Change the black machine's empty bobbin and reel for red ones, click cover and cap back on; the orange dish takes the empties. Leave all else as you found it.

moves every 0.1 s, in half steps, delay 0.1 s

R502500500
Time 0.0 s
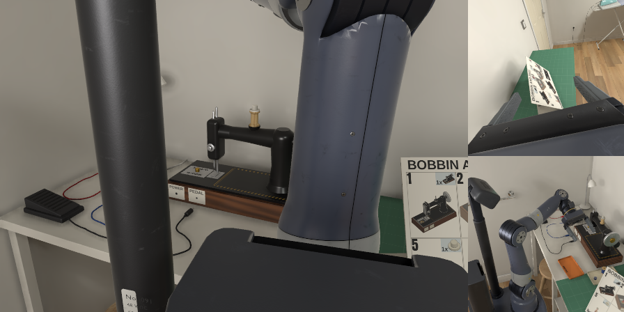C522 R564523413586550491492496400110e528497336

B500503500
B500512500
B500523500
B499534500
B499545500
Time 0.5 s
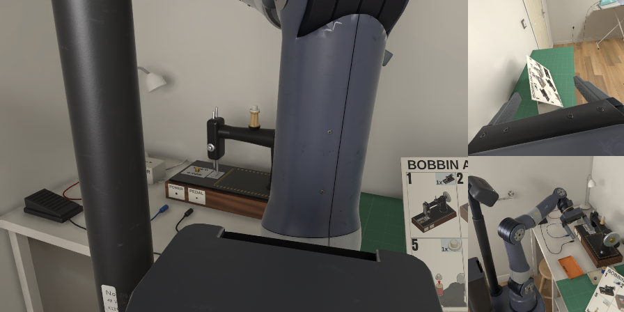C522 R558523415586550491492496400110e523497337

B499552500
B500559500
B500561499
B499563499
B499564500
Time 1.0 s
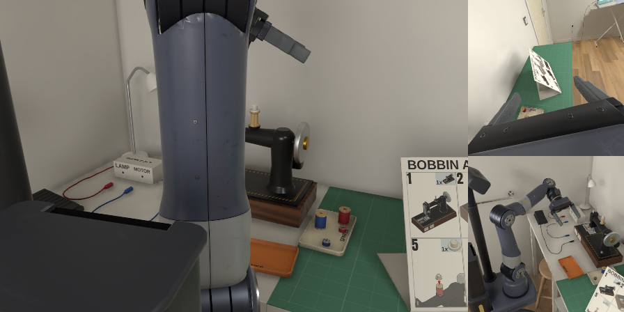C522 R528523422586550491492496400110e494497344

B499562500
B499557500
B499550500
B500542500
B500533500
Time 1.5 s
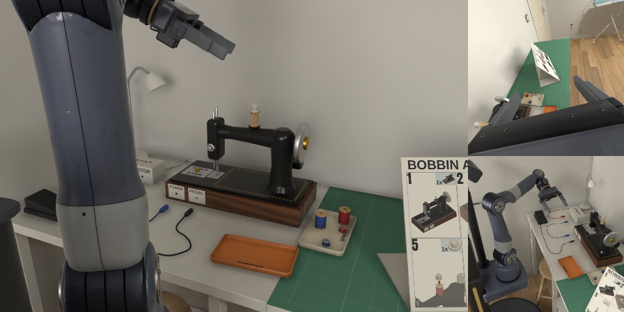C522 R497523430586550491492496400110e463497352

B500521500
B500509500
hold
hold
hold
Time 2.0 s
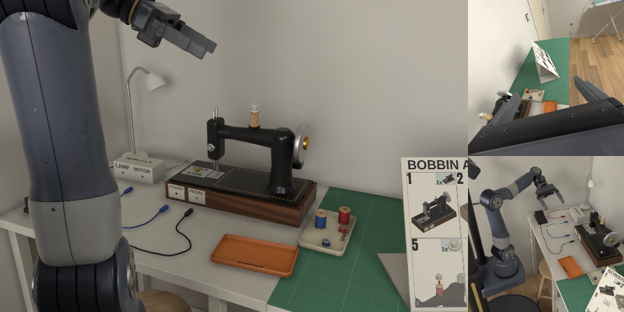C522 R491523432586550491492496400110e453497355

hold
hold
R498510521500496502460
R493520544498490502500
R490532569496486503500
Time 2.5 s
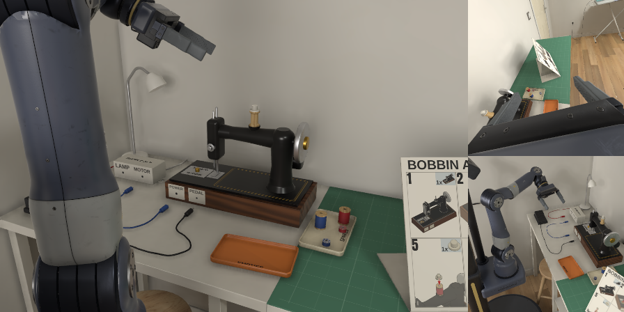C522 R490524435586551493494496400105e453497356

R485542588497482505500
R482552605497478507500
R477560614497476507500
R476566616497476507500
R473570612497474509500
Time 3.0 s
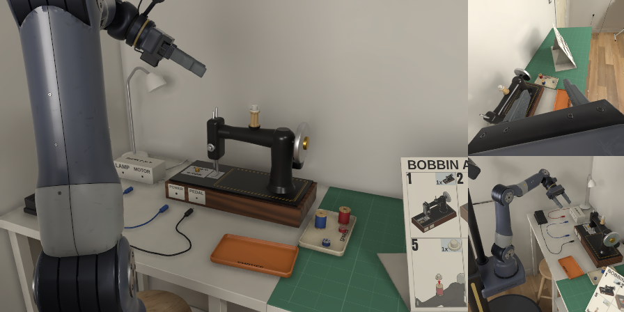C522 R484538462584555507513493401070e450498374

R472574606498474511500
R469578603500476510500
R467584601499476508500
R464588598499476508500
R463592592500478510500
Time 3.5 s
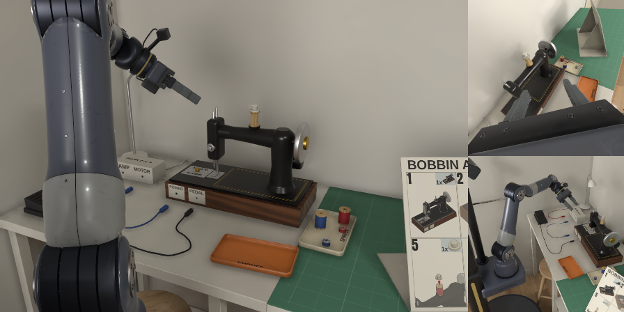C522 R476559492576561523535492407070e446505395

R462592586500478512500
R463592580500478512500
R464590571500480510500
R463590565500480510500
R464590561500482510500
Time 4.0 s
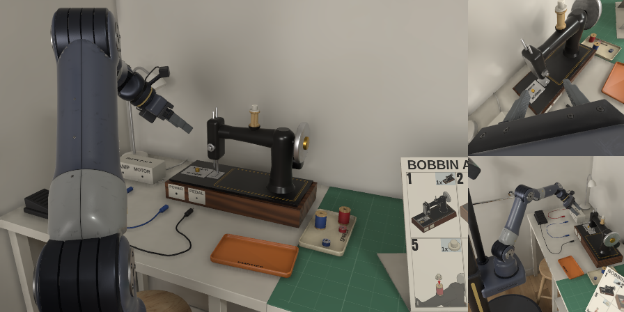C522 R465585515564568535552495415070e443516414

R469582552502484510500
R471572546502486510500
R477550532501490508500
R485534521501492504500
R493514507
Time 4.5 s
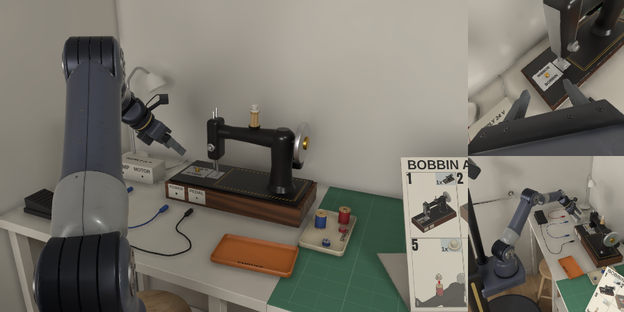C522 R457604527554573542562500422070e441528426

R500502500
hold
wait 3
R501496496
R503496493
R503496495
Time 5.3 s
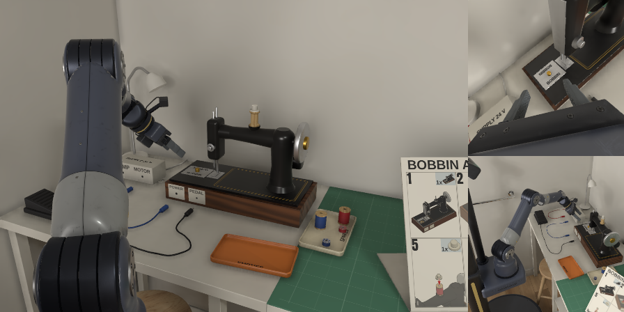C522 R457605528553573543563500423070e440529427

hold
hold
hold
R513514504500500502460
R526532510500498502460
R537542514500498500464
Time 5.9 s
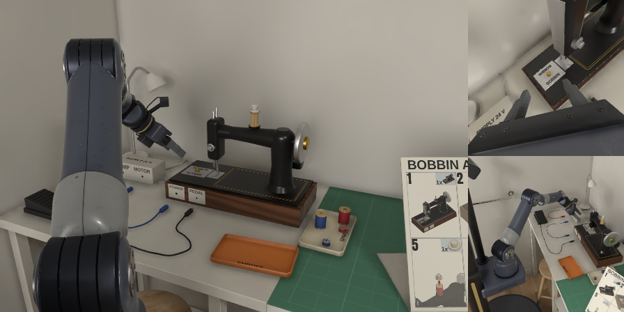C522 R458606528553573543563500423064e441529427

R540544517
R538536522
R539530524
R536526522
R528524521
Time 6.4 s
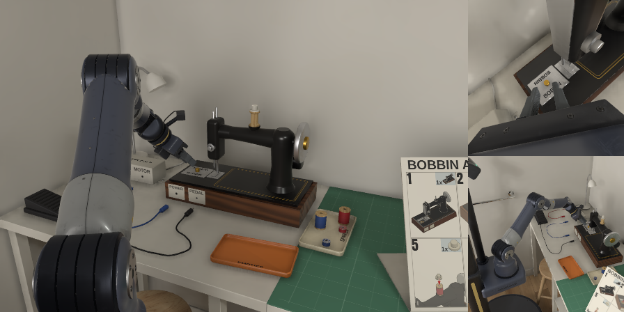C522 R468617534552573543564500423028e446537434

R521524515
R511522506
R506512501
hold
hold
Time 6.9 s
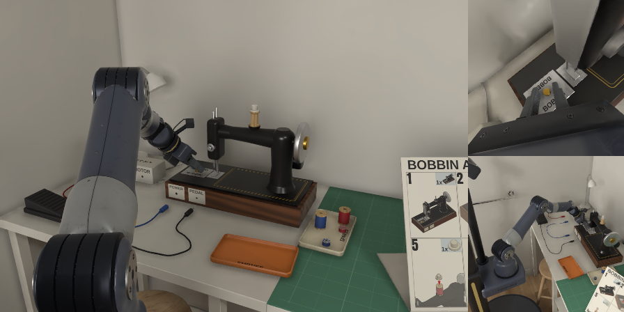C522 R473624538552573544564500423028e448543438

R500498498500500500472
hold
hold
hold
R502498498
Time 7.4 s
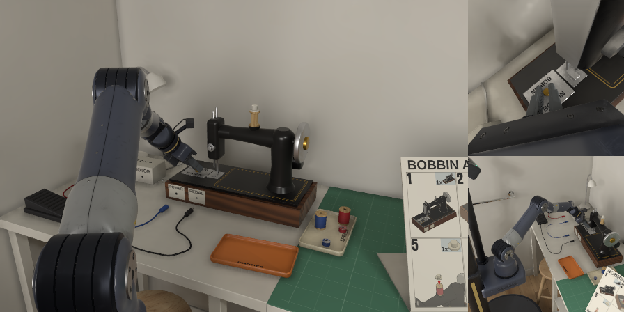C522 R473624538552573544564500423013e448543438

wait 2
R503494495502500502500
R503490495503500504500
R505484493505500505500
R505480493507500507500
R502482498502500502500
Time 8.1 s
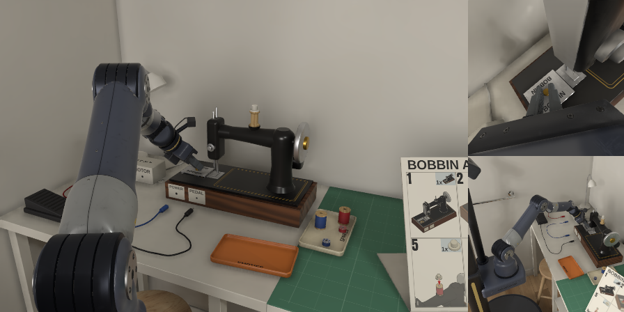C522 R473622538550573546564504423013e448541436

R496480501497500496500
R483478493495500495500
R470476481495500495500
R449484462
R428494448
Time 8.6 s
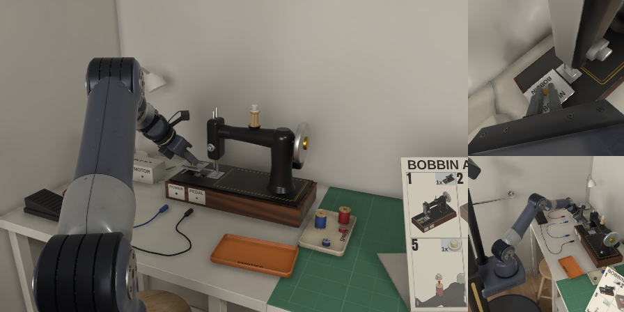C522 R468617535552573544564500423013e446538434

R418498439
R416498438
R414498436
R416500436
R416508438
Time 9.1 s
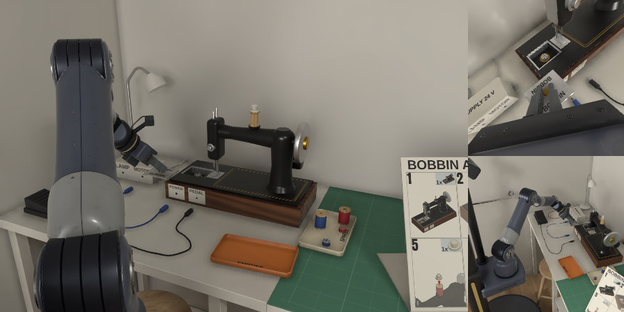C522 R445617519552573544564500423013e435529426

R425520444
R448548458
R474570478
R490574492
R497564496
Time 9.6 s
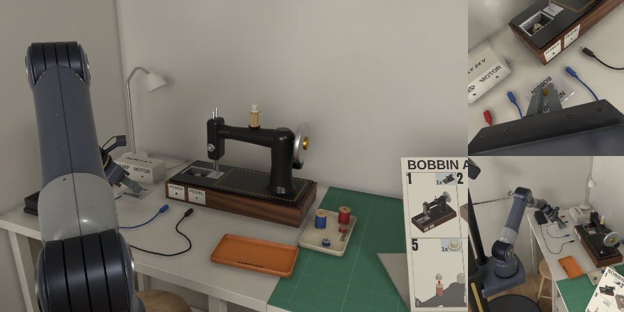C522 R430629508552573544564500423013e426530423

R501548496
R502528498
R502510498
R502502498
hold
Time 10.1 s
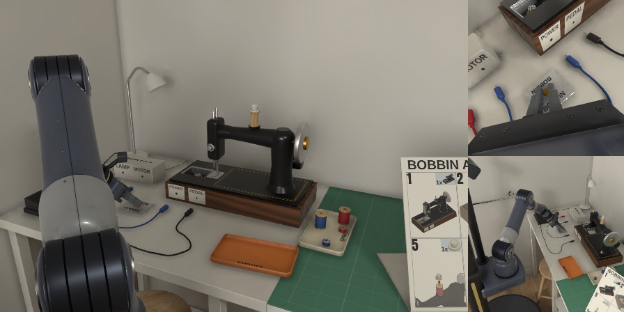C522 R430639508552573544564500423013e424536428

hold
R502498498500500500521
hold
hold
hold
hold
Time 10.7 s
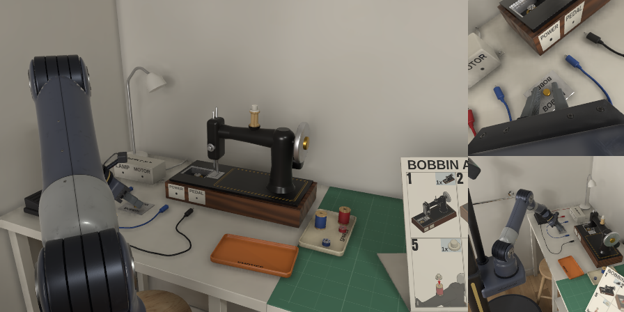C522 R430639508552573544564500423031e424536428

hold
R502494500
R502476500
R502456500
R502432498
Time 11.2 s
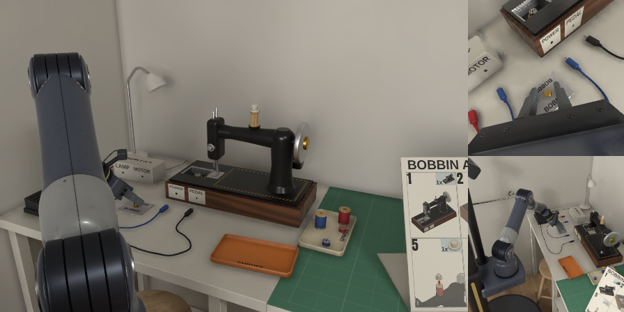C522 R430635508552573544564500423034e424535427

R506416501
R525418514500498500500
R544438529500496500500
R560464538500496500500
R567484545500494500500
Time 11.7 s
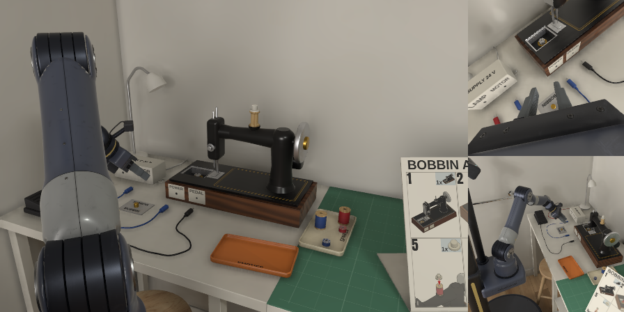C522 R437617512551573545566500425034e430526421

R571496546500494502500
R571498544500494502500
R571498544500494500500
R568498543500494500500
R566498543500492502500
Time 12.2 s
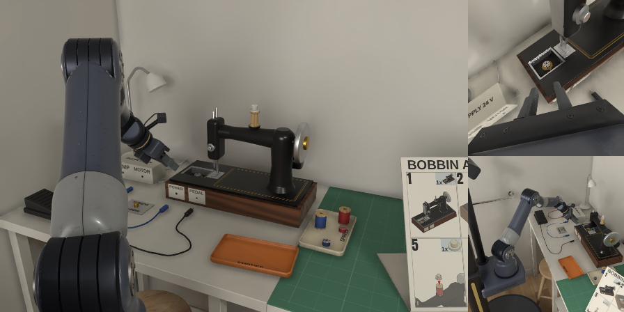C522 R456616526548574547570500428034e440529427

R562498540
R548496528500496500500
R532496519
R516496509
R504498501
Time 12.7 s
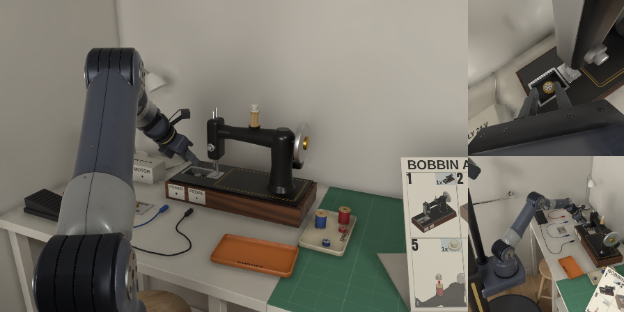C522 R469616534546575548573500431034e448533431

hold
hold
R512516508500498500494
R522534519
R521544517
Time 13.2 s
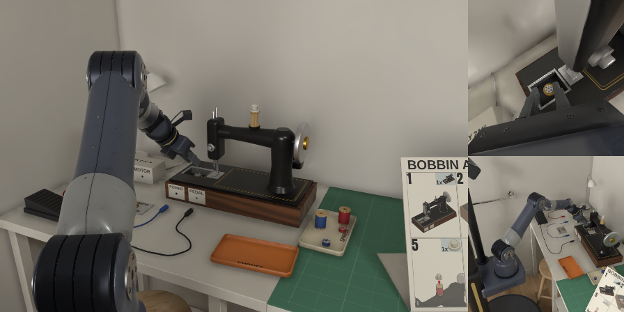C522 R470619536546575549573500432028e448535432

R512542510
R505536505
R502524500
R502512498
hold
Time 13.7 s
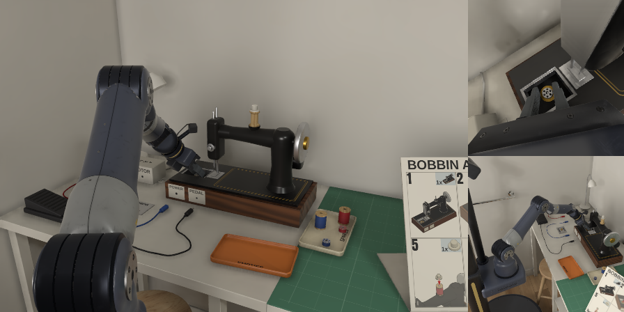C522 R473628539546575549573500432028e450542437

hold
hold
R502498498500500500472
hold
hold
hold
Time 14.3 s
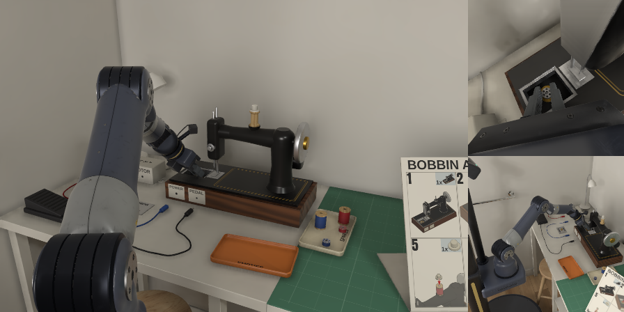C522 R473628539546575549573500432019e450542437

R502488498
R502474498
R501454492
R499440484
R495444458502502500500
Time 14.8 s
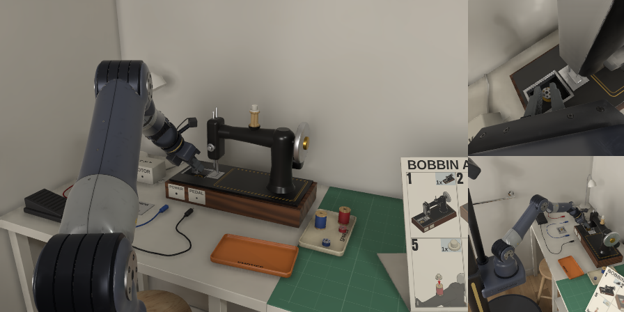C522 R473621538546574549573500432018e450539436

R490470422
R488492398500502500500
R489498390
R489500390498504500500
R491502392
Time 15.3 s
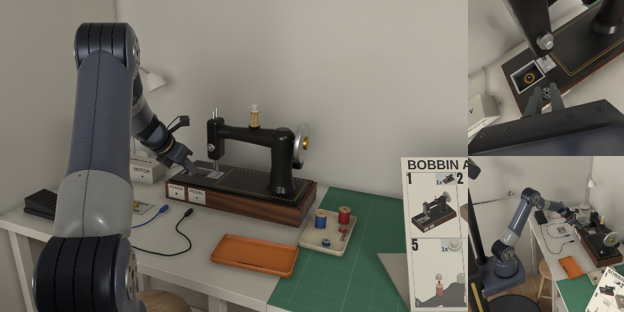C522 R470616514546574549572500431018e448522421

R497502393
R507502391500504500500
R522502393500506502500
R535504396498506500500
R549506400498506500500
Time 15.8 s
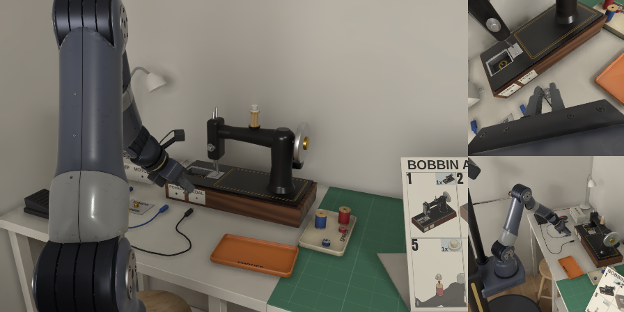C522 R472617485548574547570501428018e449510405

R563506408500508500500
R573506418500508500500
R580506425500508500500
R585506428500508500500
R585506430498508500500
